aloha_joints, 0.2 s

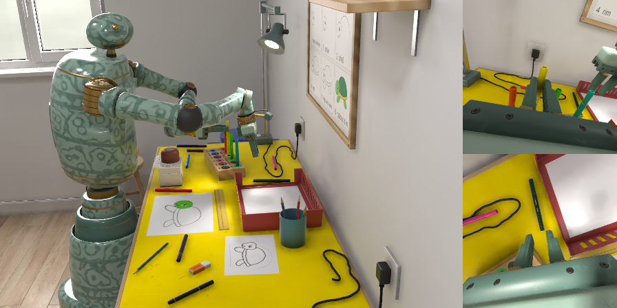R joints 89 23 -82 78 100 -103 96, 616 -122 123, 20 -3 -98, -15 -99 0, 23. L joints 77 26 -111 122 16 -127 150, 516 74 163, 100 -2 -6, -2 -100 0, 11. Torso joints 251. Base. Camera 460 -1881 769, 3 94 -35, 100 -5 -4
[1.345, 0.450, -1.938, 2.122, 0.271, -2.224, 2.613, 0.10, 1.560, 0.395, -1.436, 1.370, 1.747, -1.801, 1.681, 0.21, 0.251, 0.000, 0.000, 0.000]

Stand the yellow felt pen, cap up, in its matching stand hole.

[1.318, 0.451, -1.931, 2.101, 0.234, -2.199, 2.597, 0.00, 1.559, 0.394, -1.436, 1.369, 1.747, -1.801, 1.681, 0.21, 0.251, 0.000, 0.000, -0.001]
